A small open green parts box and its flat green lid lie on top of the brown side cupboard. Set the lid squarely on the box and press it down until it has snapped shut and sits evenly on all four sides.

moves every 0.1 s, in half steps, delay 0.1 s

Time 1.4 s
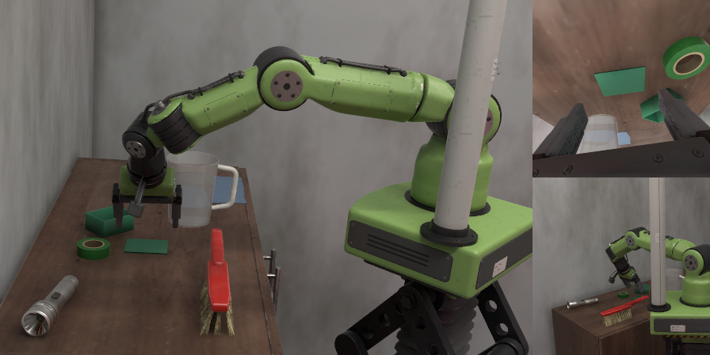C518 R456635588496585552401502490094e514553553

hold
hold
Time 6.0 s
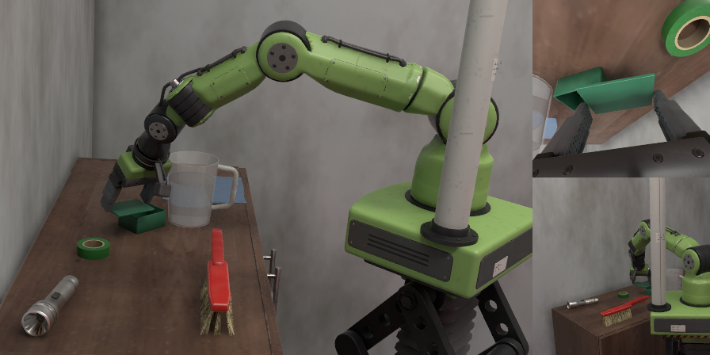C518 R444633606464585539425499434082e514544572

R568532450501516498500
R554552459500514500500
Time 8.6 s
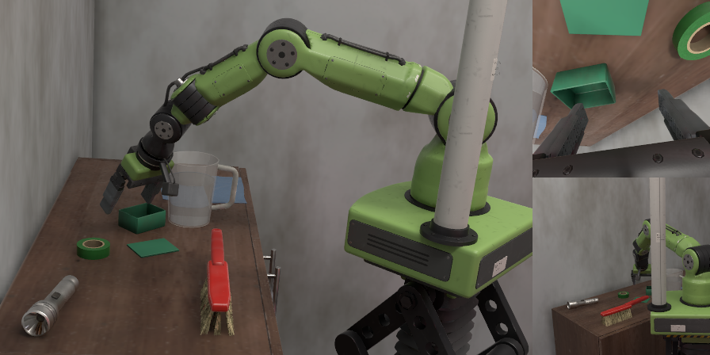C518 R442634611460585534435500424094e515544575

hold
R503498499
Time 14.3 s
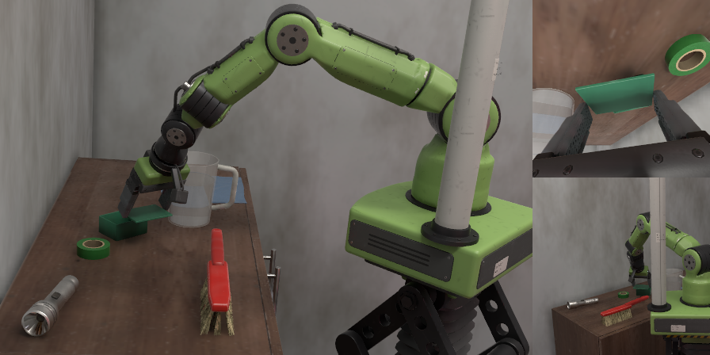C518 R451631602466585540424500435082e516537566

R440500558499484502500
R454504547499486502500
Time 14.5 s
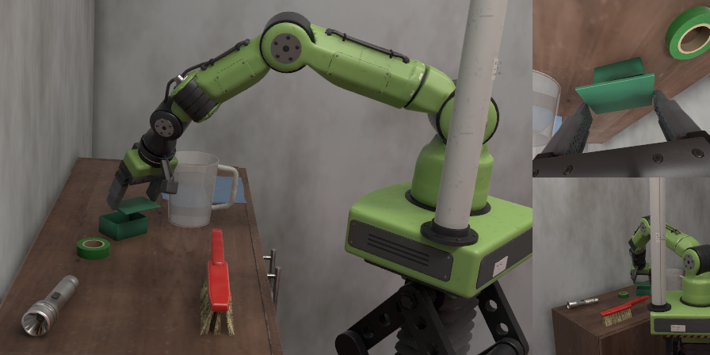C518 R444631609464585538428501431082e515540571

R470502530499490502500
hold
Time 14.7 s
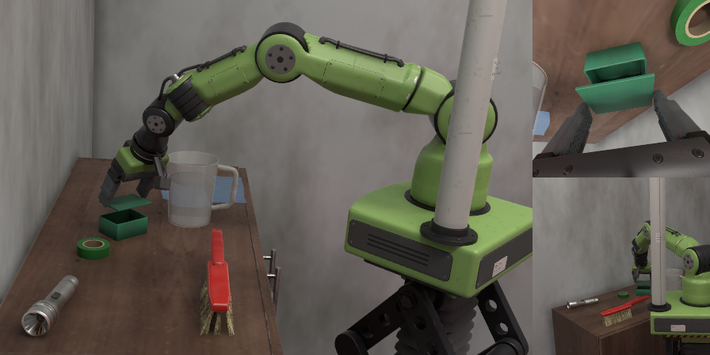C518 R439632613462585536431500428082e514546576

hold
hold
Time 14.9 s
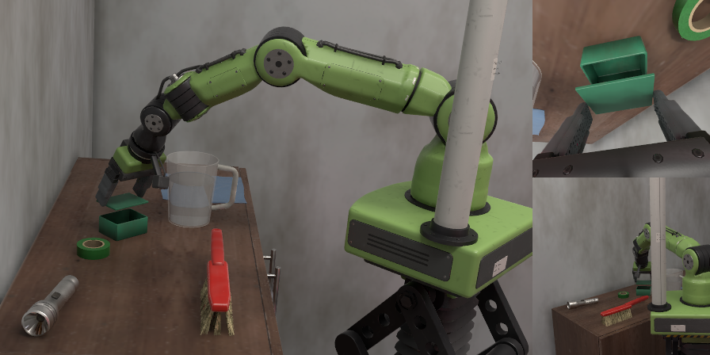C518 R438632614462585536432500427082e514548577

hold
R506520496
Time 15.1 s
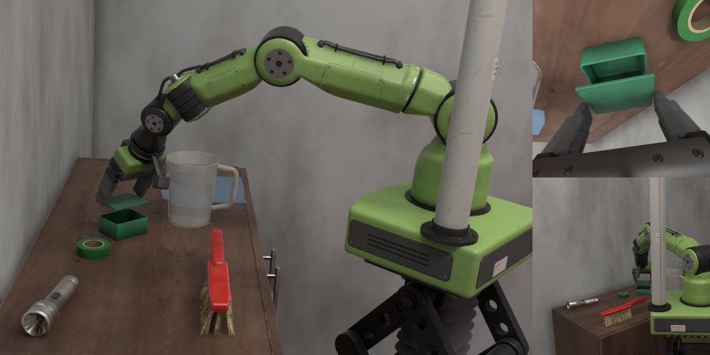C518 R438632614462585536432500427082e514547577

R511540492
R511538492
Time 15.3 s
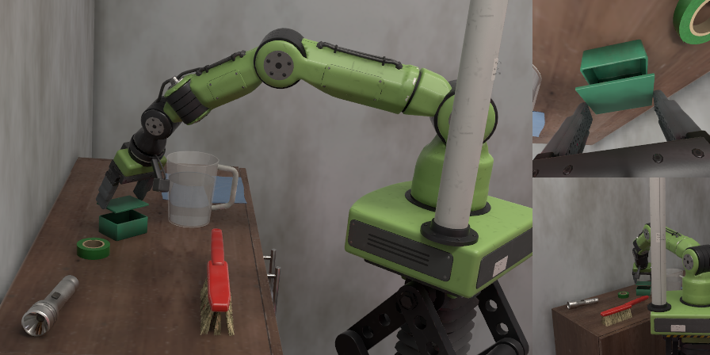C518 R439635614462585536432500427082e514548577

R504520495
R503506499
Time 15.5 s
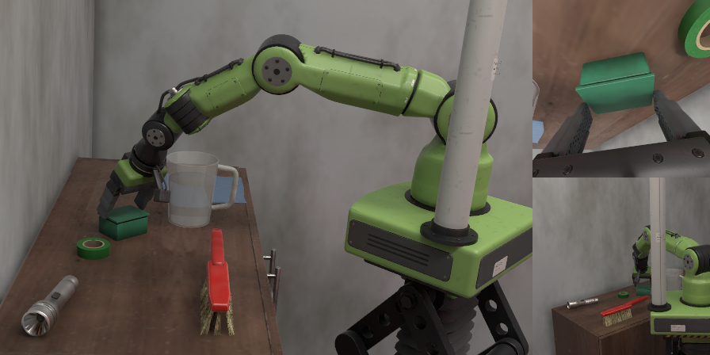C518 R439639613462585536432500427082e513551577

R504502500500500500500
hold
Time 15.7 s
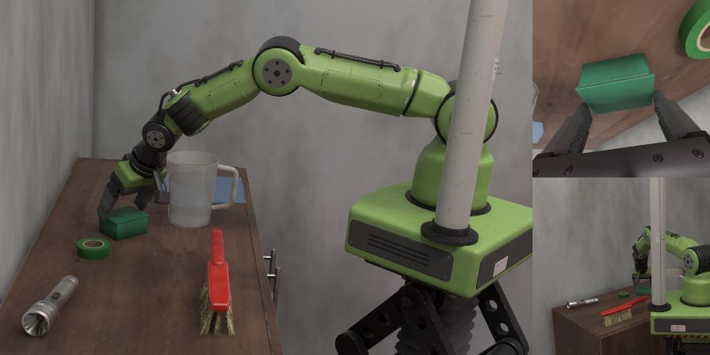C518 R439639613461585536432500427082e513552576

hold
R504508500
R504514500
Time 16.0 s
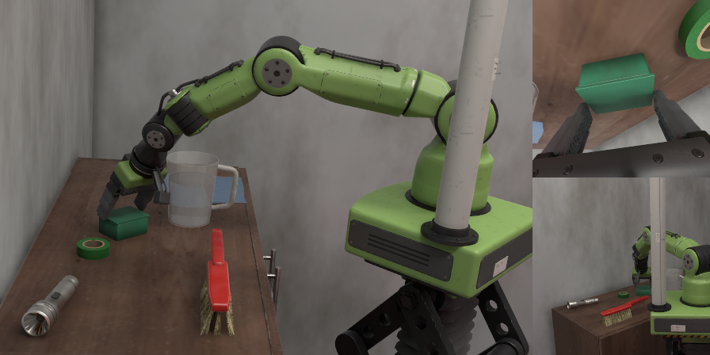C518 R439639613461585536432500427082e513552576

R504518500
R504520500
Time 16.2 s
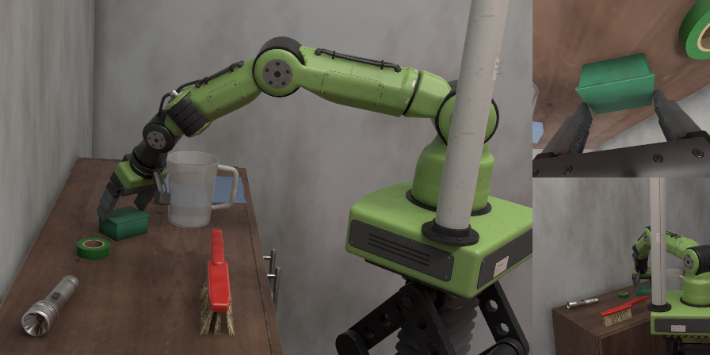C518 R439639613461584537432500427082e513552576

R503520499
R503518499
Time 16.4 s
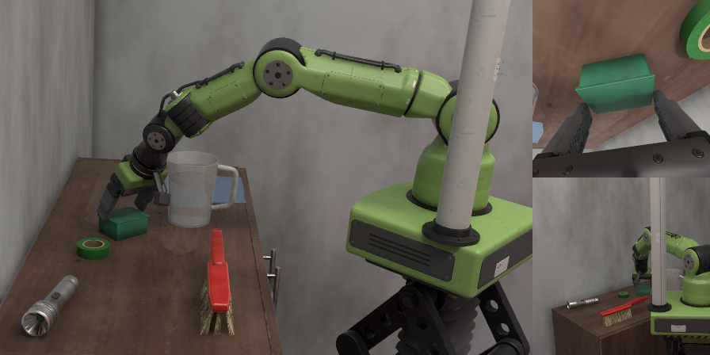C518 R439639613461584537432500427082e513552576

R503508499
R504496500
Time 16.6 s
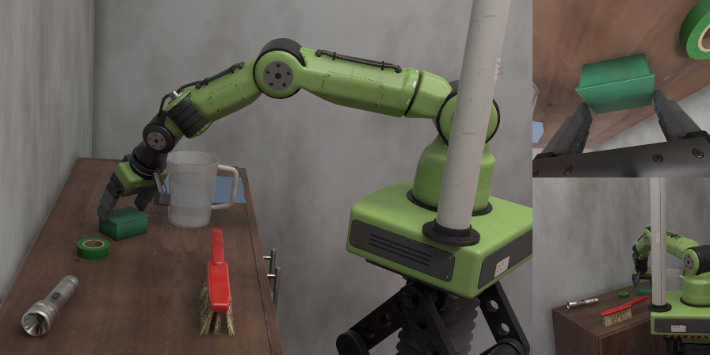C518 R439639613461584537432500427082e513553576

R504490500
R504484500
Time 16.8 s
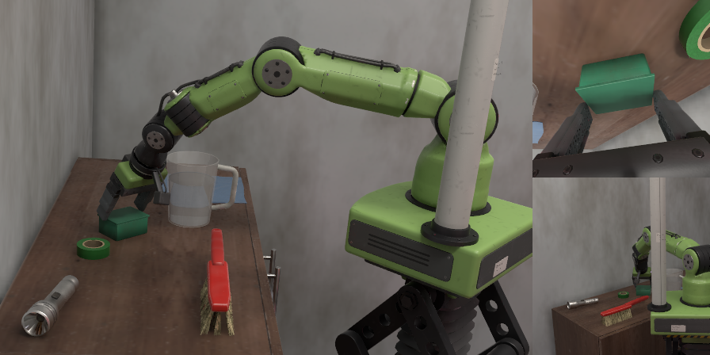C518 R439639613461585536432500427082e513552576

R504484500
hold
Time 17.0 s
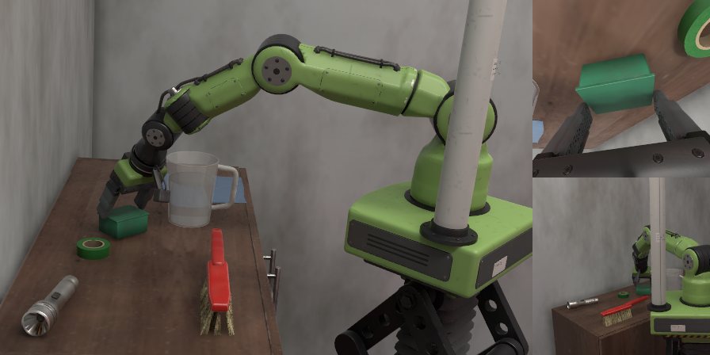C518 R439638613462585536432500427082e513551576

hold
R502496501
hold
R503502499
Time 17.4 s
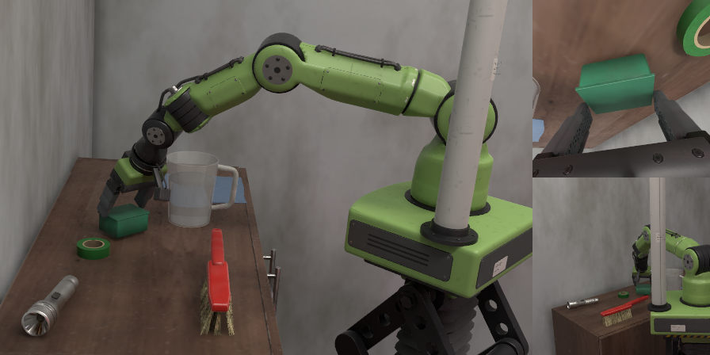C518 R439637613462585536432500427082e513550576

R503508499
R503510499
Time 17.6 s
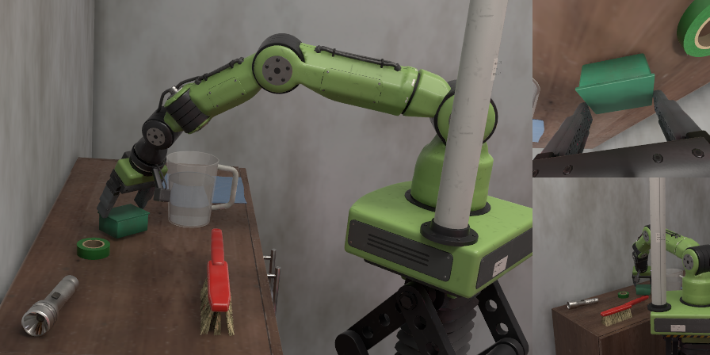C518 R439638613462585536432500427082e513550576

R504506502
R504502502
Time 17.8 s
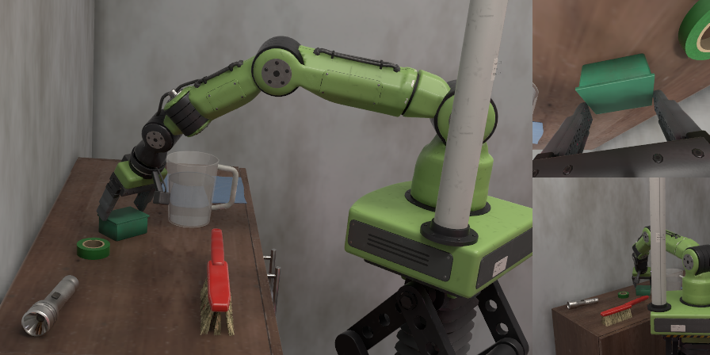C518 R439639613461585536432500427082e513552576

hold
hold
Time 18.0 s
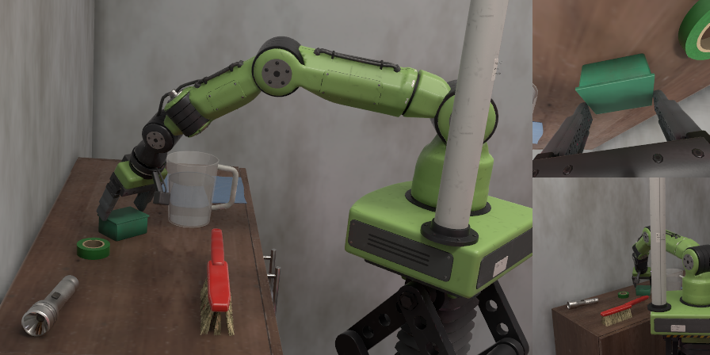C518 R439639613461585536432500427082e513552576

R504502500500500500512
hold
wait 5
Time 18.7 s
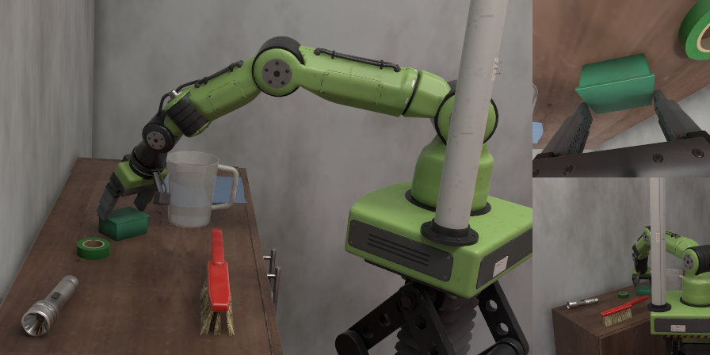C518 R439639613461585536432500427082e513552576

hold
R512476493
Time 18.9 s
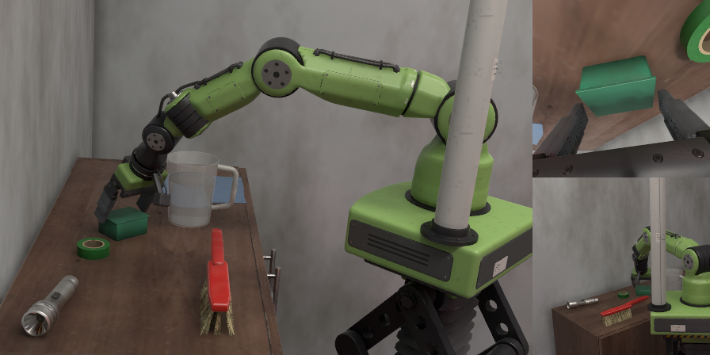C518 R439640613461585536432500427094e513552576

R529438476
R542408462
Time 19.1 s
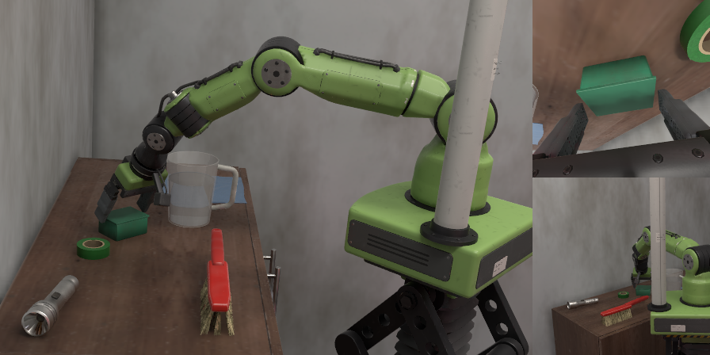C518 R440639612461585536432500427094e513550576

R549398457
R539420468
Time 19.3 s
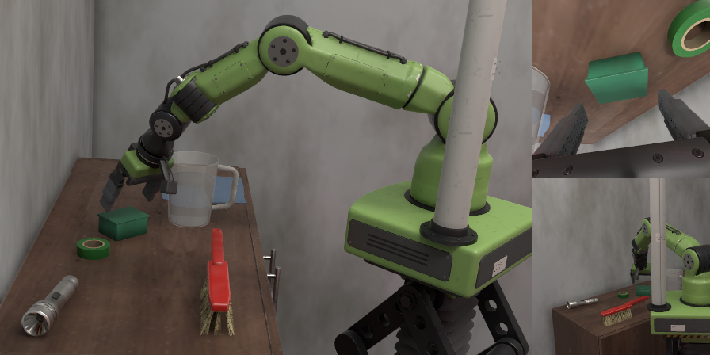C518 R443630608461585536432500427094e516539573

R521458483
hold
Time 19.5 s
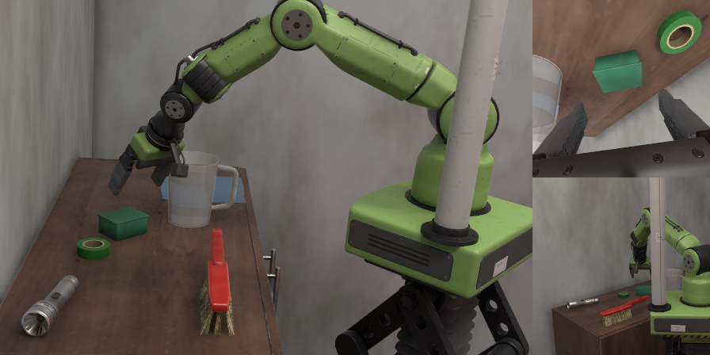C518 R448621604461584536432500427094e519529571

hold
hold
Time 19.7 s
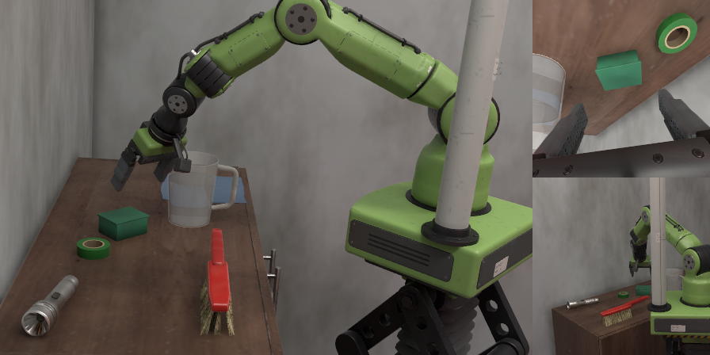C518 R448620604461585536432500427094e520528570

R504496500
hold
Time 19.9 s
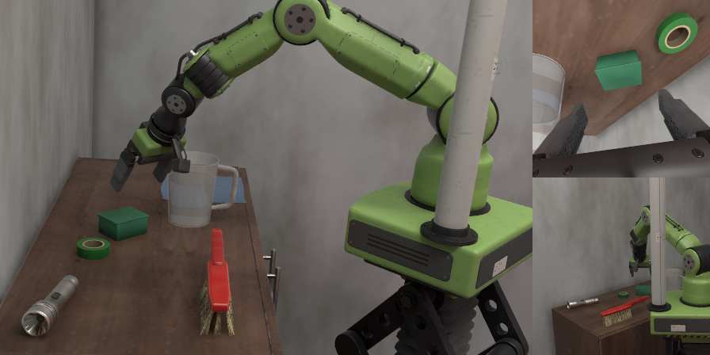C518 R448620604461585536432500427094e520529570

hold
hold
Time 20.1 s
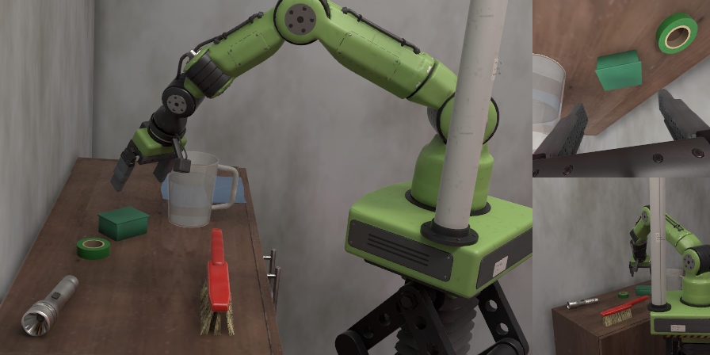C518 R448620604461585536432500427094e520528570

hold
hold
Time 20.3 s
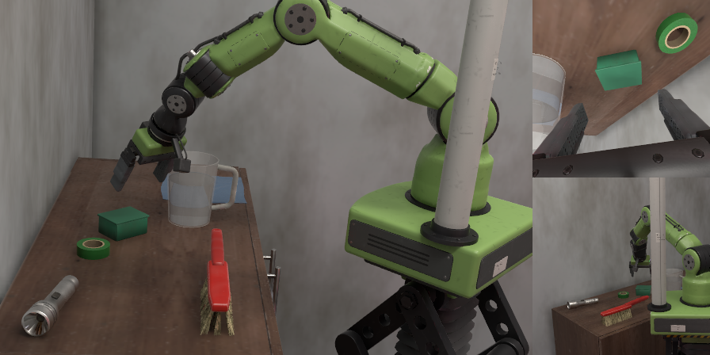C518 R448620604461585536432500427094e520528570

hold
hold
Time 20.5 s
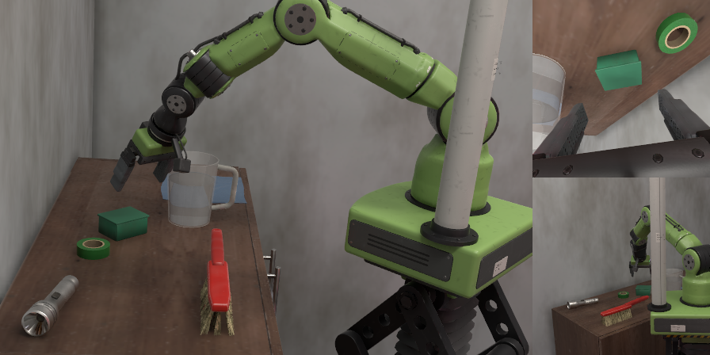C518 R448620604461585536432500427094e520528570

hold
hold
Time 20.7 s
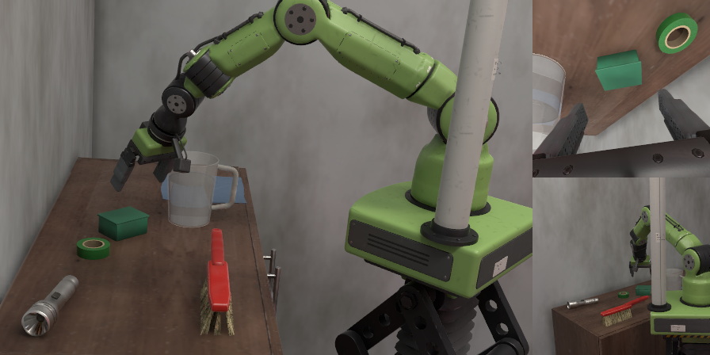C518 R448620604461585536432500427094e520528570

done
